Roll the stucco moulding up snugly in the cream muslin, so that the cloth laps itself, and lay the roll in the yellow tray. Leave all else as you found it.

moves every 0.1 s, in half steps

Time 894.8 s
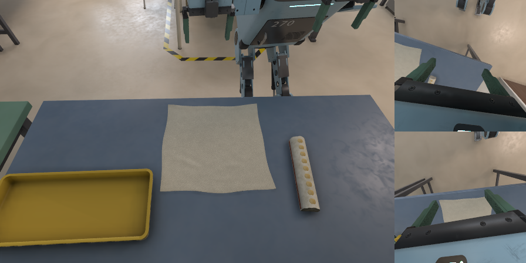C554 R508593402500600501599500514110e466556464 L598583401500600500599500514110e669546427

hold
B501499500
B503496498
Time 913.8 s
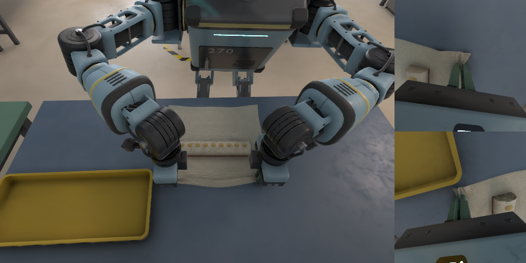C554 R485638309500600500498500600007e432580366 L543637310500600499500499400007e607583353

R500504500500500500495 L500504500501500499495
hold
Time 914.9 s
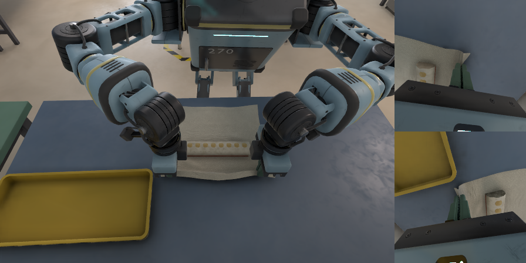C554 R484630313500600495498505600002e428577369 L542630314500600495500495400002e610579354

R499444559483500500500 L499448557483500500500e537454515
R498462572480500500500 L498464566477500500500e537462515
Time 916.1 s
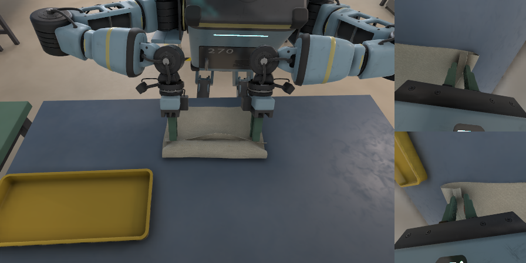C554 R484633340501587450498550586018e409578386 L542631339500586450500450414018e618572356

hold
hold
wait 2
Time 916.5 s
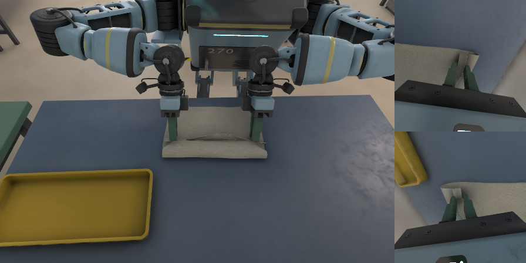C554 R484633340501587450498550587018e409578386 L542632339500586449500449414018e618572356

R500498511506500500500 L500498511507500499500
R500496525513500499510 L500496525514500500510
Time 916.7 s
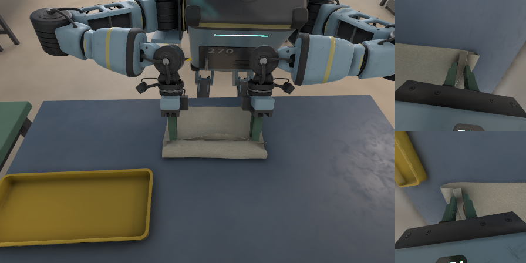C554 R484632341501587452498548587018e409578386 L542631340501587451500451413018e618572356

R499496542523500500500 L501496544524500502500e503496503
R499498559531500500500 L501500561531500500500e501498501
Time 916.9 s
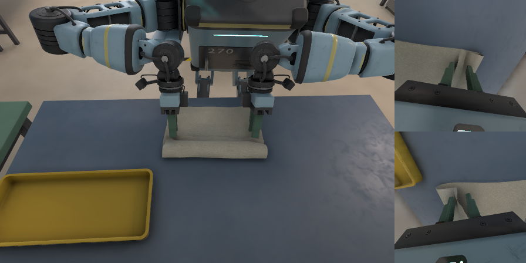C554 R484632344501590456499544590027e408577387 L542631343500590456500456410028e618572357

R499504571537500500500 L500506572537500500500e500504500
R499510576538500499500 L499512579538500499500
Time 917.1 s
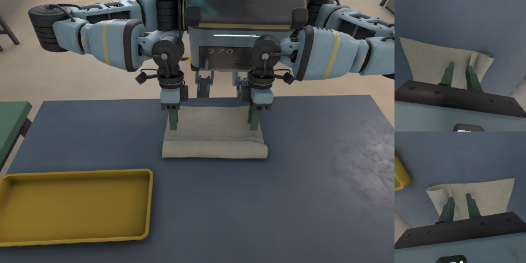C554 R484632353500596471498529596028e408576387 L542631353500596471500471404028e618572356

R499512576537500500500 L499516579537500500500
R500512572535500502500 L499516576535500502500
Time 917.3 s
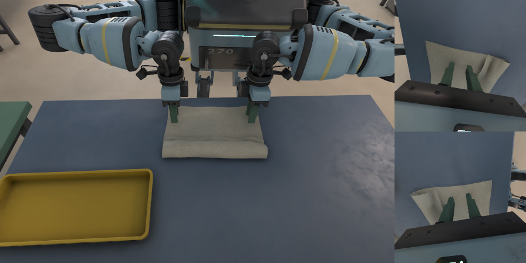C554 R483634361500599484498516599028e408577387 L542633361500599485500485401028e618574356

R501510555528500500500e500496500 L499512559528500500500
R500506537520500500500e499496501 L499508540518500499500
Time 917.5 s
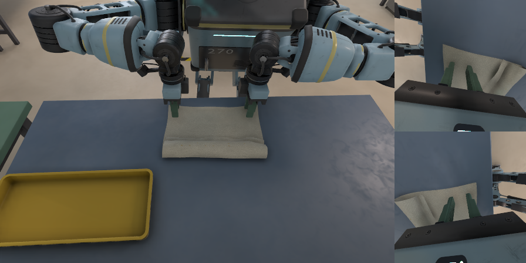C554 R483635368500600495498505600028e408577387 L542634368500600496500496400028e618577355

R500502520 L500504520508500500500
L500502506503500500500
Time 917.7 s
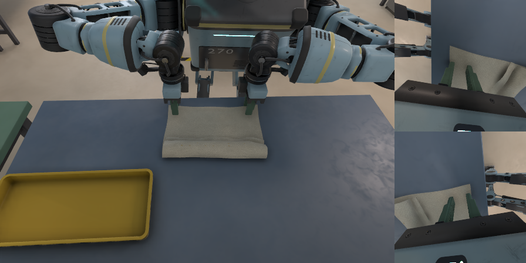C554 R483635370500600499498501600028e408577387 L542635371500600499500499400028e618578355

R500500500
R500500500501500499500
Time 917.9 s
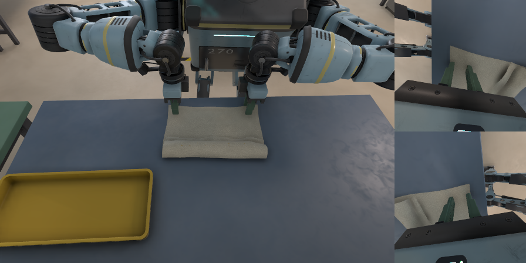C554 R483635370500600499498501600028e408576387 L542635371500600500500500400028e618578355

hold
hold
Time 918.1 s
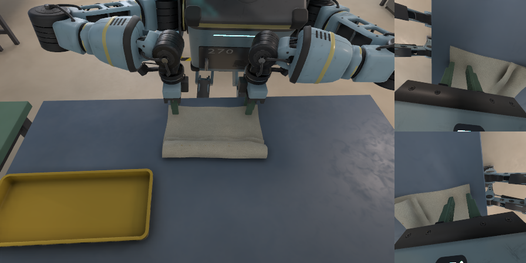C554 R483635370500600500498500600028e408577387 L542635371500600500500500400028e618578355

R500504503 L500504503
R500510506 L500508506
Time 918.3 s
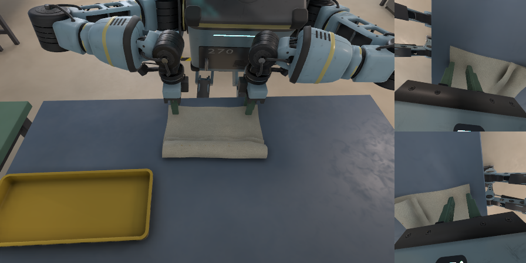C554 R483635370500600500498500600028e408577387 L542635371500600500500500400028e618578355

R498514507 L500512508
R498514507 L501514507
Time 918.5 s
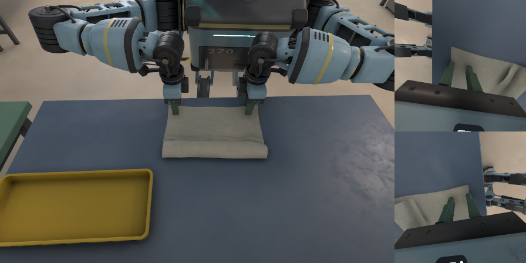C554 R483636371500600500498500600028e407578388 L542636372500600499500499400028e617579355

R500510506 L501512504
R500506500500500500495 L500506500500500500495
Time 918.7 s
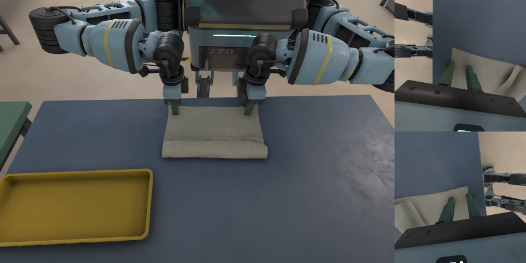C554 R483637372500600500498500600028e407578388 L542637372500600499500499400028e617579355

R500508497 L500506497
R500508494500500500490 L500506494500500500490
